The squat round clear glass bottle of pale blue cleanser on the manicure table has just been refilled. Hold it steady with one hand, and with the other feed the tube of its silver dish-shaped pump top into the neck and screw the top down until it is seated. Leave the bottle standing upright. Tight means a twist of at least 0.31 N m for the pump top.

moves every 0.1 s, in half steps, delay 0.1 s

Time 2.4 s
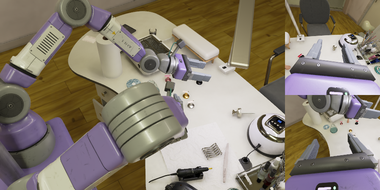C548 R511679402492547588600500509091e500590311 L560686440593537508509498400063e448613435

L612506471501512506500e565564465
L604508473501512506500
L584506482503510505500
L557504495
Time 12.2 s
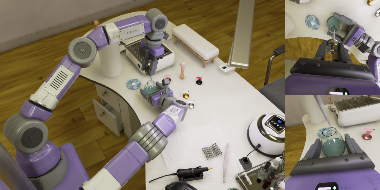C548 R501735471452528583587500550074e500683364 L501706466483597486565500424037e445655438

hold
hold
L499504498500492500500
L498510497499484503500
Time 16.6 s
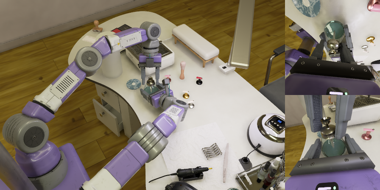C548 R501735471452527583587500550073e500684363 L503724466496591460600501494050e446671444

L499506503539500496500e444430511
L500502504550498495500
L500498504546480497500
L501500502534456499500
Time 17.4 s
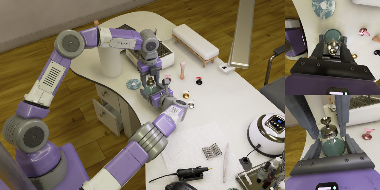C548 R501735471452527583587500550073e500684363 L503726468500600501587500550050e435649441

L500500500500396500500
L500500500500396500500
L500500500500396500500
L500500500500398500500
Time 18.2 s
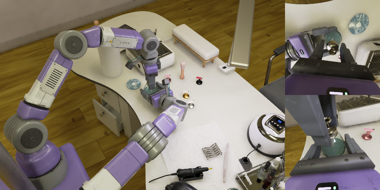C548 R501735471452527583587500550073e500684363 L503726467500600500475500597050e438645437

L503498501502476499500
Le512492484
hold
L500500500
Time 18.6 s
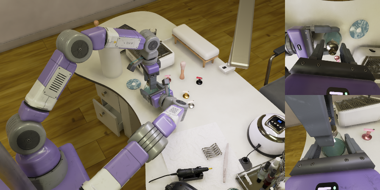C548 R501735471452527583587500550073e500684363 L503726468500600500461500592046e443641430

hold
hold
hold
L500500500500524500500
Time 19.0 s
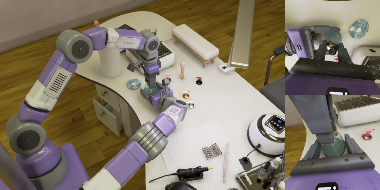C548 R501735471452527583587500550073e500683363 L503726468500600500461500592037e443641430

L500500500500552500500e490506515
L500500500500580500500e482510524
L500500500500596500500e478516531
L499500498500604500500e476520534
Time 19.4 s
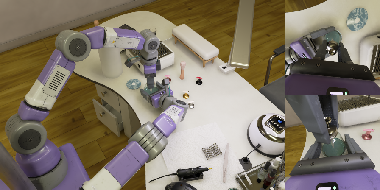C548 R501735471452527583587500550073e500683363 L503726468500600500504500600037e441643432

L499500498500604500500
L501500497500604500500
L501500497500606500500
L501500497500606500500
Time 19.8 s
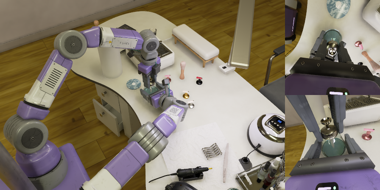C548 R501735471452527583587499550073e500683363 L503726468500600501572499570037e437646438

L499500498498604501500
L500500496498604501500
L500500496500606500500
L498500497500606500500
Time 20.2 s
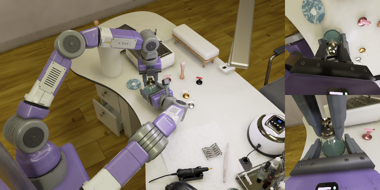C548 R501735471452527583586499550073e500683363 L503726468500600501600500500037e436648440

L498500497498606501500
L498500497498606501500
L498500497498604501500
L498500497498604501500
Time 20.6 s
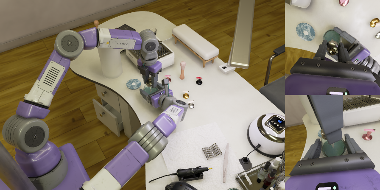C548 R501735471452528583586499550073e500683363 L503726468501600501571500430037e434651443

L498500497498606501500
L498500497500606500500
L496500498500604500500
L496500498499604503500
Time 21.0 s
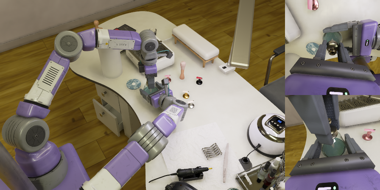C548 R501735471452528583586499550073e500683363 L503726468501600501503501400037e432654445

L497500499499606503500
L497500499498606501500
L497498499500606500500
R502502499500500500500 L497498499501604502500
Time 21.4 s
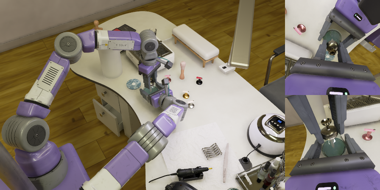C548 R501735471452528583586500550073e500683364 L503726468501600500432500426037e431657447

L497500499501604502500
R502502499 L497500499501606502500
L498498501501606502500
L498498501501604502500
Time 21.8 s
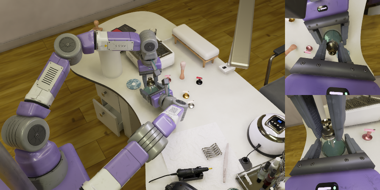C548 R501735471452527583586500550073e500683364 L503726467500600500400500494037e431659449

L498498501500604500500
L498498501500596500500
L500498500501584502500
L500498500501570502500
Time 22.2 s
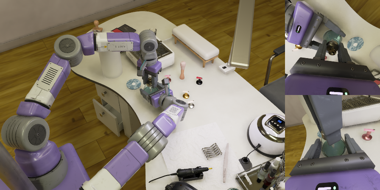C548 R501735472452528583587500550073e500683364 L503727468500600500421500562037e430662450

L500498500501558502500
L500498500500548500500
L499498498500540500500
L499498498500532500500
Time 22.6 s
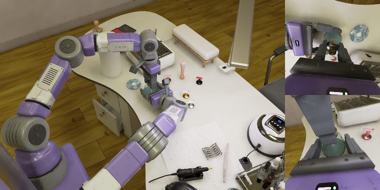C548 R501735472453528584587500549073e500683363 L503727468500600500450500587037e430664451

L499498498500528500500
hold
hold
L499498498500506500500
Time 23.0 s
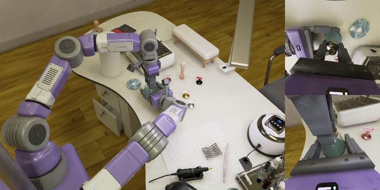C548 R501735472453527584587500549073e500683363 L503727468500600500462500593037e430664451

hold
hold
R500500500500500500500
hold
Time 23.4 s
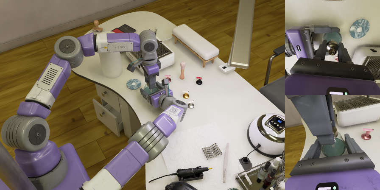C548 R501735472453527584587499549073e500683363 L503727468500600500463500593037e430664451

hold
hold
R500500500500498500517 L500498500498502501523
hold
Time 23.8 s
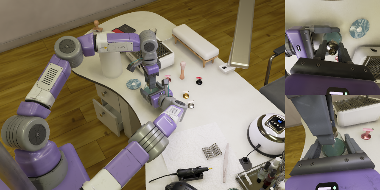C548 R501735472454527585588499548073e501682363 L503727468500600500464500593037e430664451

hold
L499498498
hold
hold
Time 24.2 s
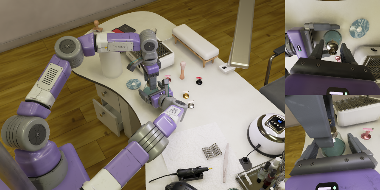C548 R502735472454528584588499548090e500683363 L503726468500600500465500594059e430664451

hold
R504496491500496500500 L500484500
R512494477 L500462500
R525486458 L493434495504500495500
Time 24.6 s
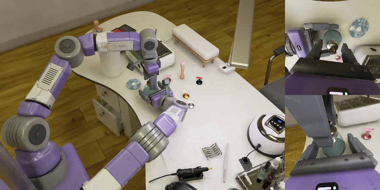C548 R502735470452527583587500550090e501683363 L503724468500600500465500594060e430664451

R531480446 L482418489507500487500
R533472440 L469422485511500478500
R530468444 L461440483515500473500
R525468458 L464460481512500477500
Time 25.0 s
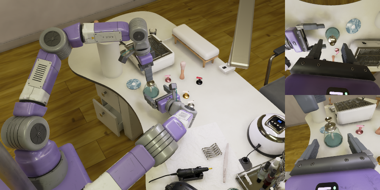C548 R509730459452527584587499550090e506675355 L498709465511599506465498594060e420653450

R517474472 L472474483508500482500
R508486486 L486488492503500489500
hold
hold
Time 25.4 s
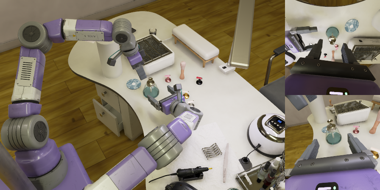C548 R511725454452527583587499550090e509669350 L493704463523597512464497593060e406645448

hold
hold
hold
hold
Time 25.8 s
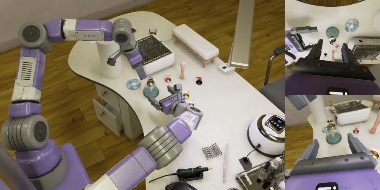C548 R512726454452527583587499550090e509669350 L493704463522597511464497593060e406645448

hold
hold
hold
hold
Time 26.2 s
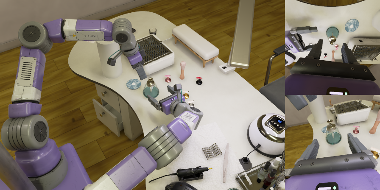C548 R512726454452527583587499550090e509669350 L493704463522597511464497593060e406645448

done
